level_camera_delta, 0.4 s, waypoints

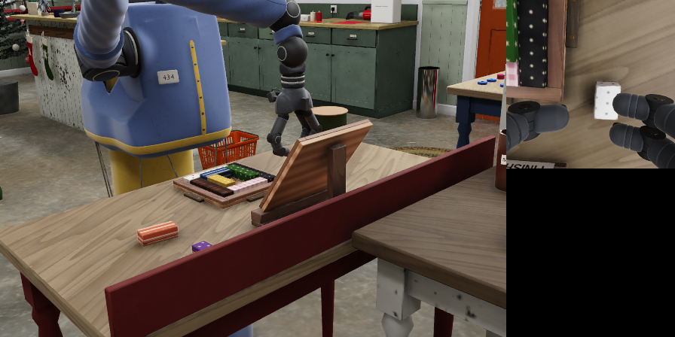R 90 445 1448, 0 100 1, 74 0 67, 37, tips 0 -31 159, 15 29 161, -15 29 161. Base. Camera 524, -1 32 95, 100 4 0

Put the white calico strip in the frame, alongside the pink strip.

R524510508500499499500t500500500i500500500m500500500 B500500500
